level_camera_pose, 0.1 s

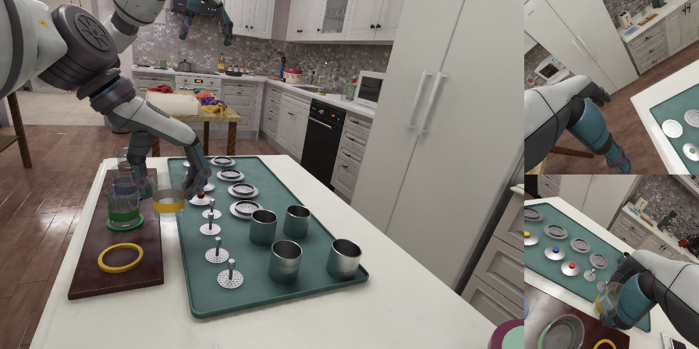R -145 241 465, 1 100 1, 94 -1 34, 50, tips 22 21 154, 30 91 155, 5 91 155. L -182 -31 992, 0 100 0, -92 0 -38, 119, tips 22 14 152, 30 -130 154, 6 -130 154. Camera 353, 4 39 92, 99 -11 0
R464560366501600501594499534050t500500500i500500500m500500500 L454492498500600500408500462119t500500500i500500500m500500500

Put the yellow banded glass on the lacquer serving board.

R456563355500600501594500534035t500512499i500493499m500495499
